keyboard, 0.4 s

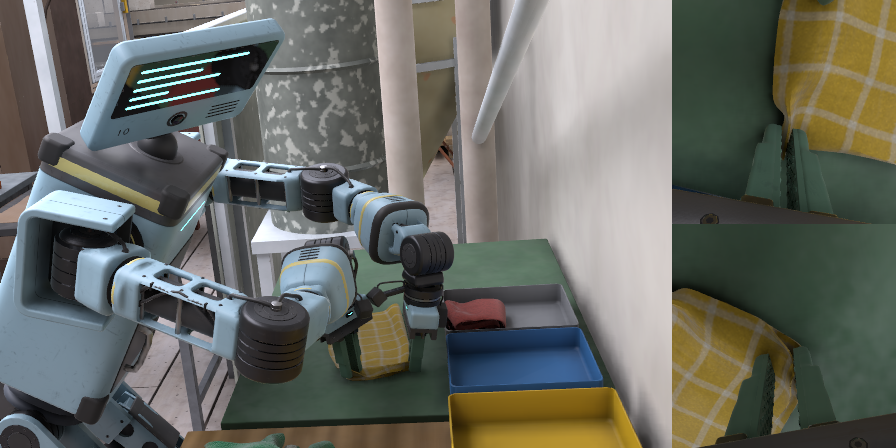R -39 701 1372, 10 99 -3, -68 5 -73, 16. L 75 704 1378, -16 99 4, -3 -4 100, 7. Base. Camera 720, -3 30 95, 100 9 0

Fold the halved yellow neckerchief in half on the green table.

R> a11 s13 z34 L> f1
